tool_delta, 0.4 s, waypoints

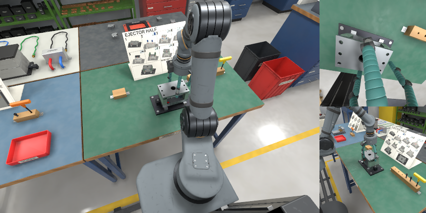R 106 634 572, -1 100 2, 21 -2 98, 112. Base. Camera 748, 0 82 57, 100 0 0

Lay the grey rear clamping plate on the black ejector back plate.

R499498509501501500491 B500500500
